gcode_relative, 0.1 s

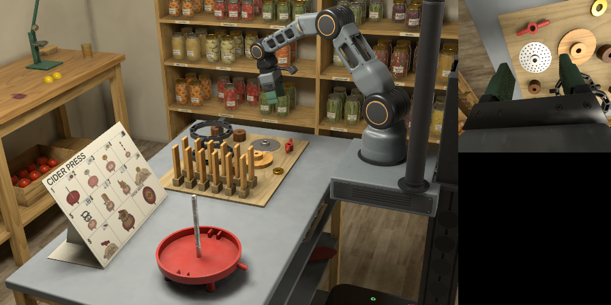R 491 -182 228, -27 -1 -96, -3 100 0, 69. Base. Camera -196 1665 971, 39 -81 -44, -91 -41 -5

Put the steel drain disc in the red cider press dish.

G91 G1 X10.7 Y-4.0 Z-25.2 A-0.1 B3.3 C0.4 S56.0
